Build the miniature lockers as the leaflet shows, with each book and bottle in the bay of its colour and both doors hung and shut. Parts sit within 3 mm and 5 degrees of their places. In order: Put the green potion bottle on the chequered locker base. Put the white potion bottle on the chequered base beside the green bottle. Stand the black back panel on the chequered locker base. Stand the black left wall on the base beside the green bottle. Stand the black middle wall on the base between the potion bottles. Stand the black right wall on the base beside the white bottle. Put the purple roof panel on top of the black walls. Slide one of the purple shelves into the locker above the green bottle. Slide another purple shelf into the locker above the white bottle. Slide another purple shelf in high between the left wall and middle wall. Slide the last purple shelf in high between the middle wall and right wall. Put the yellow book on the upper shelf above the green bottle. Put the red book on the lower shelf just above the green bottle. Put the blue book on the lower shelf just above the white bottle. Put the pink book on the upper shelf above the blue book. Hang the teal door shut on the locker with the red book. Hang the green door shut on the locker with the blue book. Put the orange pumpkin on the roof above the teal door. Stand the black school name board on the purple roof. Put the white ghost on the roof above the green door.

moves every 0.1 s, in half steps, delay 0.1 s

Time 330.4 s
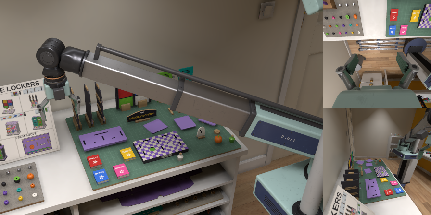C534 R422690514500600500592500539096e446641512

hold
B500495500
B500484500
B500468500
B500453500
B500444500
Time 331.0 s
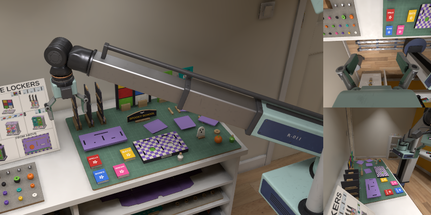C534 R432691519500600500592500539096e456641516

B500441500
B500443500
B500451501
B500464501
B500480500
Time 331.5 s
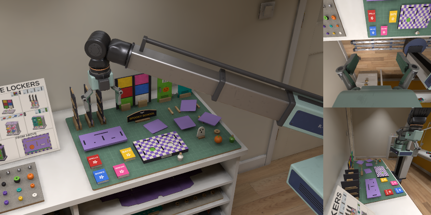C534 R457690529500600500592500540096e481641527

hold
hold
hold
hold
hold
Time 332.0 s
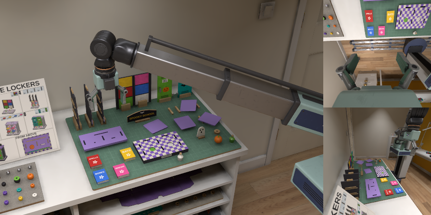C534 R458690530500600500592500540096e482641527

hold
R522510510
R547522523
R580538536
R599548544
R611554547
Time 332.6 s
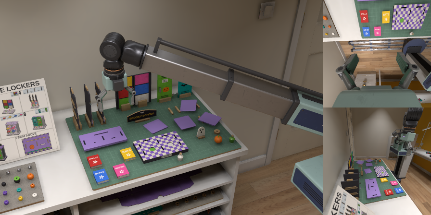C534 R467694534500600500592500539096e489644530

R612554549
R614552550
R614552550
R614550550
R614550550500500500460
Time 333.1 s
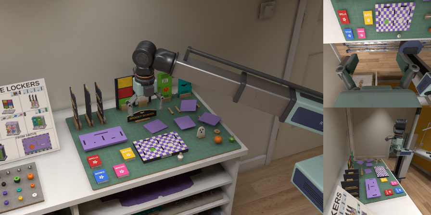C534 R494707545500600500592500540096e518657540

R614550550500500500460
R616552551501500498460
R616552551501500498460
R614550550501500498475
R614550550
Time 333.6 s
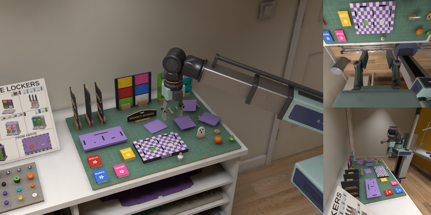C534 R516717555500600500592500540045e537665547

R615552548
R615552548
R615552548
R614552550
R612554549
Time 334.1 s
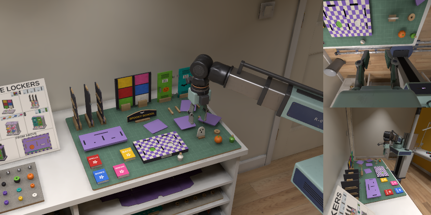C534 R544729566500600500592500540042e566677556

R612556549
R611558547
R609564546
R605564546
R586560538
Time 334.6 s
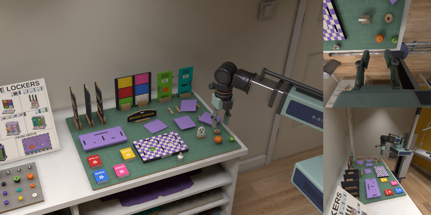C534 R567743576500600500592500540042e588688563

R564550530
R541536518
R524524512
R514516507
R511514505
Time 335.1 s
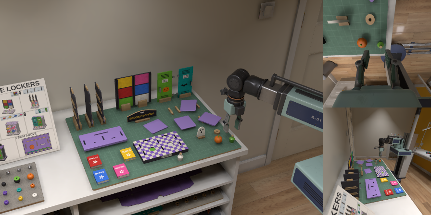C534 R577750580500600500592500540042e597694566

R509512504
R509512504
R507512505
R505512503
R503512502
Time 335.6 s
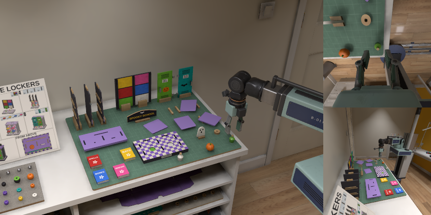C534 R579753581500600500592500540042e599697566

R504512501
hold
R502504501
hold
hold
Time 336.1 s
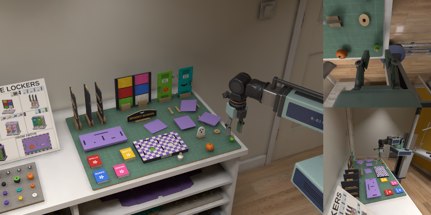C534 R579755582500600500592500540042e599698566

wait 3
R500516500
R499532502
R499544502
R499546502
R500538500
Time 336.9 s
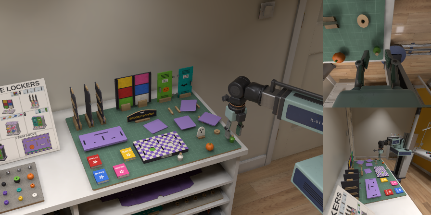C534 R579761582500600500592500540042e599703567

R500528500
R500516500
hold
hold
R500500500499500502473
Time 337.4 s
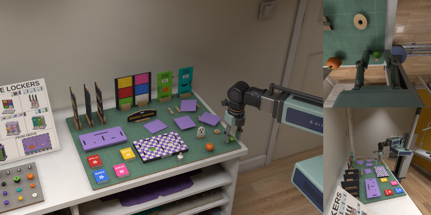C534 R579765582500600500592500540042e599706567

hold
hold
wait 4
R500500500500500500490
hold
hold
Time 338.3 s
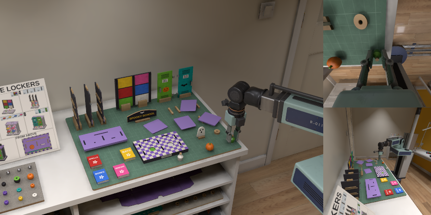C534 R579765582500600500592501540022e599706567

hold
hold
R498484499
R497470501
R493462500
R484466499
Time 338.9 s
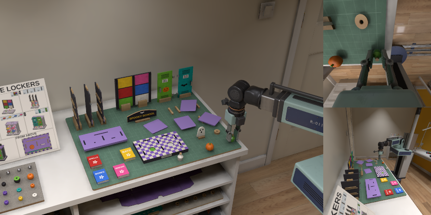C534 R579762582500600500592501540022e599703567

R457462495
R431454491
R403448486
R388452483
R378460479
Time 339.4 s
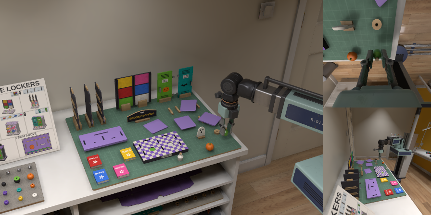C534 R569753581500600500592500539022e590697567

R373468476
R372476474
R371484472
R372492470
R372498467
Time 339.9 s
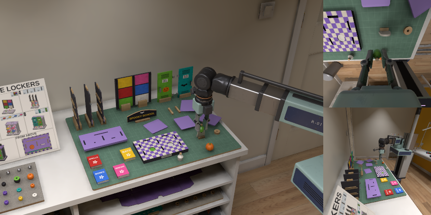C534 R539746575500600500592500540022e559691564

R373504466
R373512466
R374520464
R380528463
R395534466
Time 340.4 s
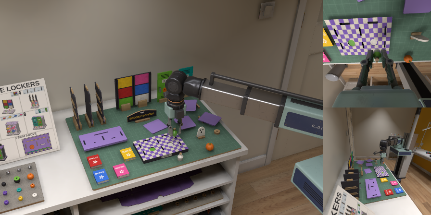C534 R512748568500600500592500540022e533693559

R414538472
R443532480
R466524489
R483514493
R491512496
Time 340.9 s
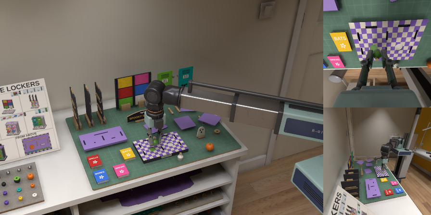C534 R497755563500600500592500540022e521698556

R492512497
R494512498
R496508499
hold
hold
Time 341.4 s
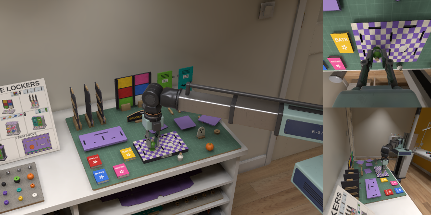C534 R495757563500600500592501540022e519700556

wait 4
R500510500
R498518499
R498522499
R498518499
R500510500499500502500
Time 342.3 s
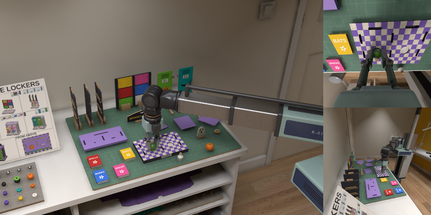C534 R495760563500600500592500540022e519702556

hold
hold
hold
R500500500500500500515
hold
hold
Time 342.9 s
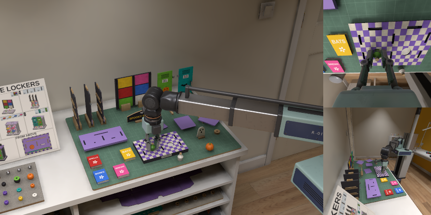C534 R495761563499600499592501540022e520704556

hold
hold
hold
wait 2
R500480500
R500460500
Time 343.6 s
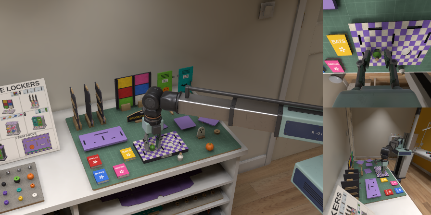C534 R495761563499600499592501540037e520703556

R500448500
R502452501
R503466499
R508474498500500500505
R523478492
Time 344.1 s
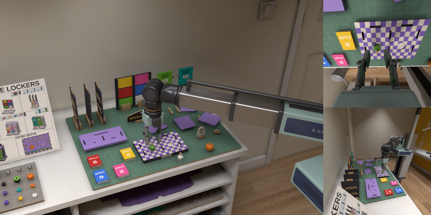C534 R495751563499600499592501540037e520695556

R542476485501500498500
R571476474
R596482467
R611502460
R609522459
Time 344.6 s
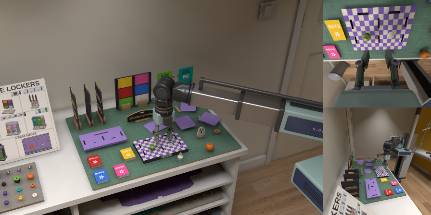C534 R511747557499600500592501540042e535692550

R587540465
R559544478
R530532489
hold
R501504498
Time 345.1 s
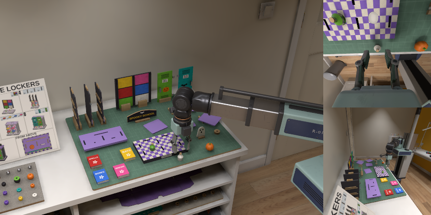C534 R523755552499600500592501540042e547698545

hold
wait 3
R500516500
R500532500
R500546500
R500546500
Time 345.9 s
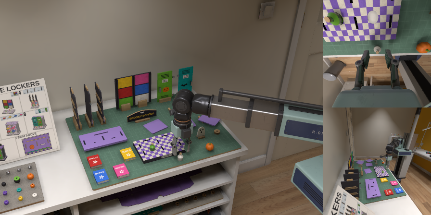C534 R523758552499600500592501540042e547700545

R500538500
R500528500
R500518500
hold
R500502500
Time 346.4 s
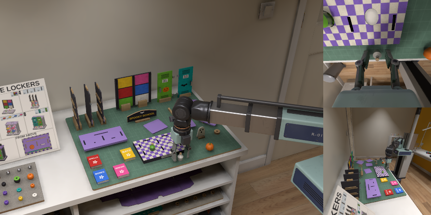C534 R523765552500600500592500540042e547706545

R500500500501502498473
hold
hold
R500500500500500500500
hold
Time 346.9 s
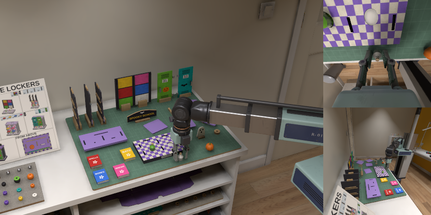C534 R523765552500600500592500539022e547707545

R500500500
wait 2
R497474505500500500490
R490448515
R473434547
R458444575
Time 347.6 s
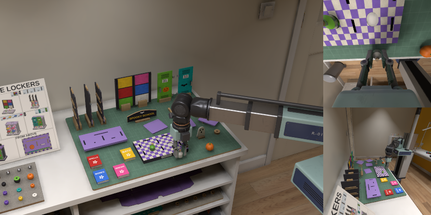C534 R522760554500600500592500539022e546704546

R452472591
R456502584
R472518558
R484520533
R494514513
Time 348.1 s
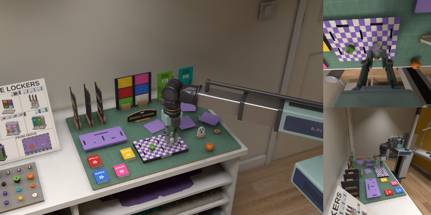C534 R514757570500600500592500539022e537700561

hold
hold
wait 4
R502508501
R502518501
R502522501
